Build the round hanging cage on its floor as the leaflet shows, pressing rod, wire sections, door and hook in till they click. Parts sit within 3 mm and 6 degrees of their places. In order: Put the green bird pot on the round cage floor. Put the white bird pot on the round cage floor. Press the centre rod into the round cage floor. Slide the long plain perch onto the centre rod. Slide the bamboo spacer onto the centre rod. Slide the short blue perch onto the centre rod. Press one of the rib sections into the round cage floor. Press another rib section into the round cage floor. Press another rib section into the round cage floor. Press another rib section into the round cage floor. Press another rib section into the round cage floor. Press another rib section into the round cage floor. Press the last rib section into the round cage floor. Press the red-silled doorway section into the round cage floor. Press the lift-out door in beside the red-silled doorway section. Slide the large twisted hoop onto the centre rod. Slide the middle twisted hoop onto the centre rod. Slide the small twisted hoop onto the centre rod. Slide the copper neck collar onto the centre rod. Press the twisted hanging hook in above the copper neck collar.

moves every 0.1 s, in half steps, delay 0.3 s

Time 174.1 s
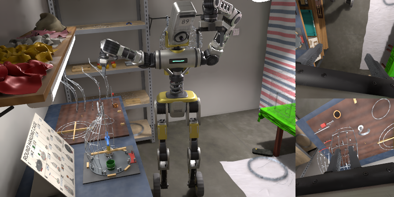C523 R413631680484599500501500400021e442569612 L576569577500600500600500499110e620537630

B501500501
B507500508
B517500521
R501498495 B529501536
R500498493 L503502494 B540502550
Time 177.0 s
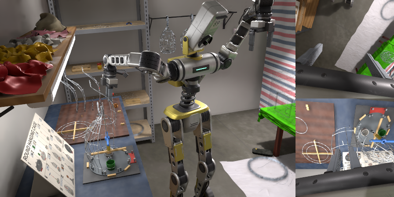C523 R440631562486599492546500411021e499569516 L631569550500600500588500547110e644537617

R584500413500570500500
R577500412500572500500
R564500410498570501500
R537500403500568500500
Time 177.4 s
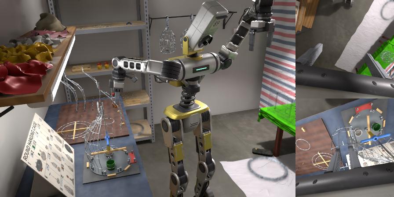C523 R453631548482598498509500400021e524581510 L631569550500600500588500547110e644537617

R506500398500566500500
R474500395500566500500e466512485
R453502391498564501500e442480480
R444502389498562501500e427478477
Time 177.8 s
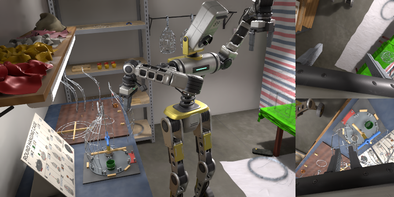C523 R467631528483598508458500409021e544598513 L631569550500600500588500547110e644537617

R443506392499560503500e417470481
R447524399499556503500e415478484
R451542411498550501500
R459552441498538501500
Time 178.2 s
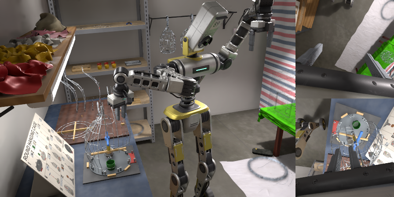C523 R459632505489598516421501439021e533598509 L631569550500600500588500547110e644538617

R467554475498526501500
R476540511498514501500
R484522532
R492508526
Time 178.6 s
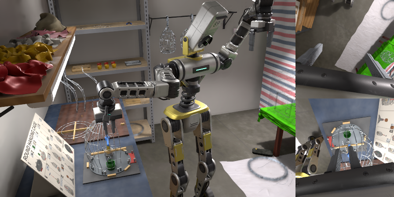C523 R449640487495598521404501472021e517598506 L631569550500600500588500547110e644538617

R498502508500500500500
hold
hold
hold
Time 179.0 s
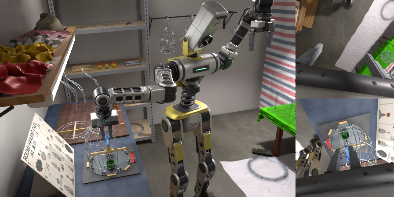C523 R446646491496598520402500478021e515601506 L631569550500600500588500547110e644538617

hold
R498498501
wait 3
R499502503
R498506508
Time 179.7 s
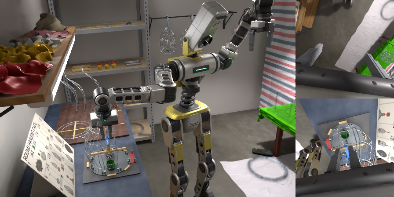C523 R445646491496598520402500478021e514601506 L631569550500600500588500547110e644538617

R499510505501502502500
R501512502
R500518500
R500522500
R500520500
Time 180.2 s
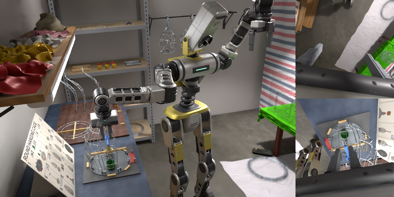C523 R445647492495598520402500479021e515602506 L631569550500600500588500547110e644538617

R500516500
R500510500
hold
hold
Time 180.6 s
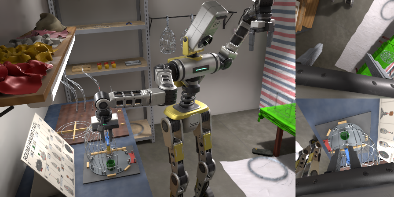C523 R445651492495598521402500479021e515604506 L631569550500600500588500547110e644538617

R499512498
R499522498
R498530497501498497500
R498538497e498510501
R498538497e500506500
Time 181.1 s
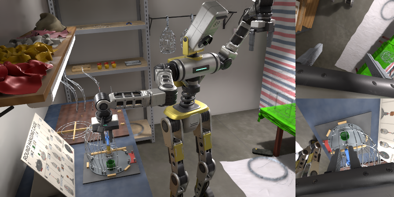C523 R445652492495598521402499479021e515605506 L631569550500600500588500547110e644538617

Re503508501
hold
hold
R498528497501500497500
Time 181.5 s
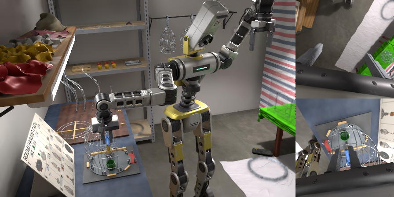C523 R445653492495598521402499478021e514604506 L632569551500600500588501547110e644537617

R499518498
R499508498
R500502500501500497510
R500500500500500500506
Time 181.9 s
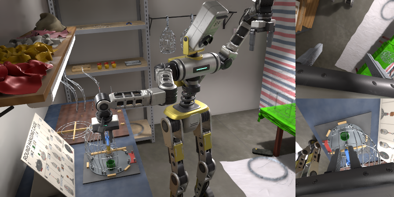C523 R445653492495598521402499478021e515604506 L632569551500600500588500547110e644538617

hold
hold
R500496500
R500478496
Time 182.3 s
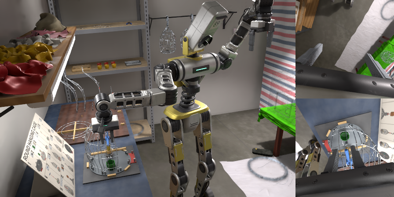C523 R445653492495598521402499478027e515604506 L631569550500600500588500547110e644538617

R503460489
R509458479499498498500
R514466476500494500500
R530470499500484500500
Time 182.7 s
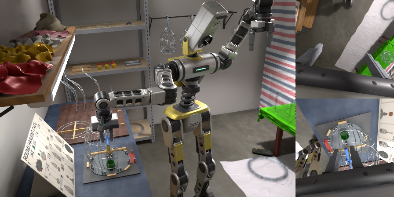C523 R445649491495598521402500478027e515603506 L631569550500600500588500547110e644538617

R547470530499470498500
R559464563497460499500
R564460583500454500500e597482520
R562460584500454500500e591478526
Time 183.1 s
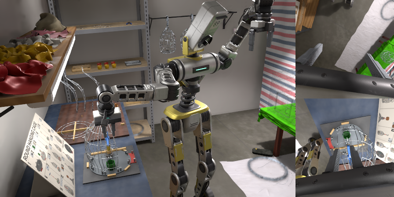C523 R450642490494598520405500470027e518599506 L631569550500600500588500547110e644538617

R554466575499458498500e576476528
R541476555501470497500
R524486534502482499500
R510494517502492499500
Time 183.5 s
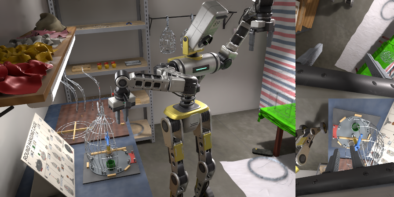C523 R463633506488598515420499440027e537596510 L631569550500600500588500547110e644537617

hold
hold
hold
B498500499
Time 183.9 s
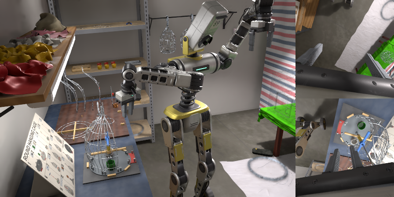C523 R468630513487598513428500431027e545593514 L631569550500600500588500547110e644537617

B491500496
B480500492
B469500489
B460501485
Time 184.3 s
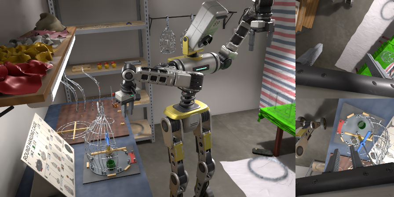C523 R468631513487598514427500431027e545593514 L631569550500600500589500547110e644537617

B452501482
B445501479
B440501477
B436501475
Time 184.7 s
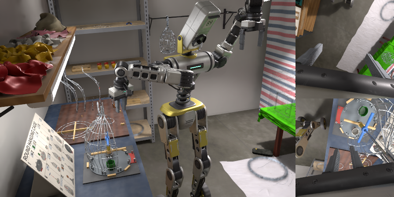C523 R457631530488598514425500434027e536593525 L621569560500600500590500543110e639537625

B434502474
L500500500 B433502474
B434502474
B436501475
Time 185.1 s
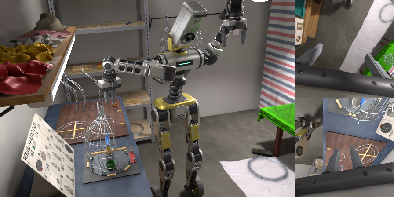C523 R439631561489598515420500440027e518593550 L605569580500600500593500537110e627537643

B440501477
B446501480
B454501482
B462501485
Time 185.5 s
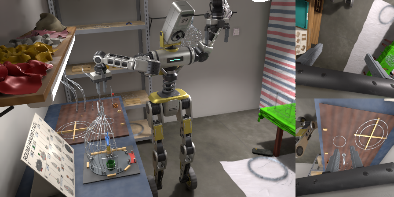C523 R423631597490598516416500446027e500593580 L590569602500600500596500529110e617537663

B471500488
B480500492
B490500496
hold
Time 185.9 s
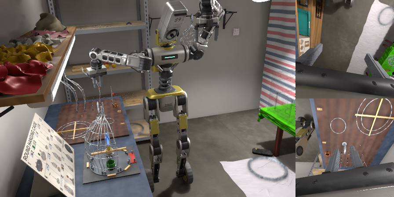C523 R413631621491598516413500451027e489593602 L580569618500600500597500524110e610537679

hold
hold
hold
hold
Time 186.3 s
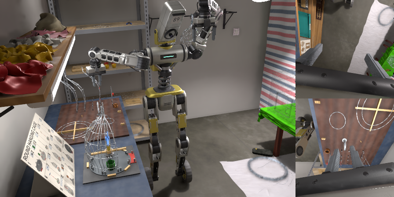C523 R412631626491598516412500452027e486593608 L579569621500600500597500523110e608537683

hold
hold
R491502512500492500500
R477506529500480500500
R458510552499464498500
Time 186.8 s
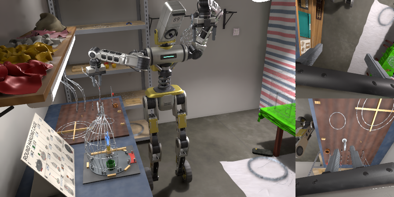C523 R412631625491598517412500452027e486593607 L579569621500600500597500523110e608537683

R442514572499450498500
R431518585499442498500
R428518592500438500500
R428518592500436500500
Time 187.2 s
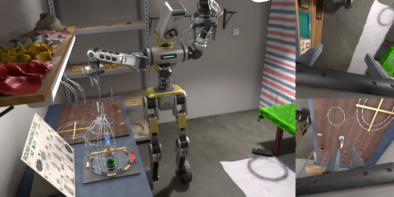C523 R407632632489598515421500439027e482591607 L579569621500600500597500523110e608537683

R428518592500434500500
R426518593499434498500e382452547
R428518592499436498500
R436516585500440500500
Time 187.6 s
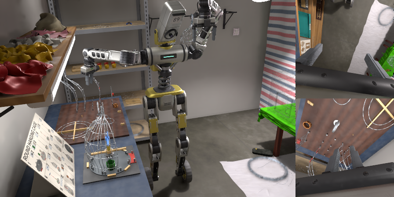C523 R392636651485599508455500411027e461583609 L579569621500600500597500523110e608537683

R443514574501448502500
R458510552501462502500
R474506531500476500500
R489500513
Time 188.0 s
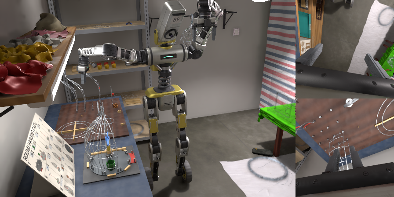C523 R377640671484599499501500400027e436575621 L578569621500600500597500523110e608537683

R498500504
R500500500501500502500
R500500500
hold
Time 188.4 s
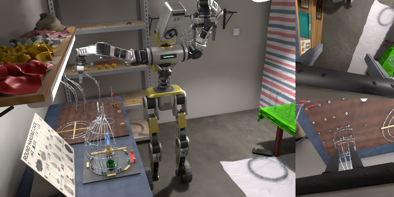C523 R370641679485599496520499402027e427575628 L579569621500600500597500523110e608537683

hold
hold
hold
R501500497
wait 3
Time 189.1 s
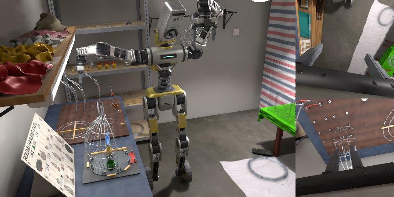C523 R370641679484599497520500402027e427575628 L579569621500600500597500523110e608537683

R495518499
R490538499
R490550499501500497500
R492550498
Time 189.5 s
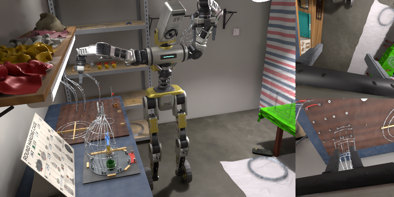C523 R370642679484599497520500402027e427575628 L579569621500600500597500523110e608537683

R495534499500500500500
R497514499
R499504498
R500502500
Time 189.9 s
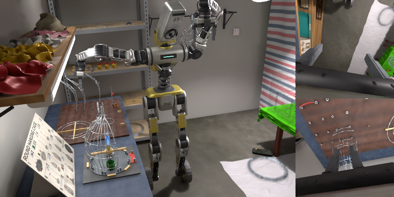C523 R368652678486599497520500402027e424578629 L579569621500600500597500523110e608537683

hold
R500500500500500500473
R500500500
hold
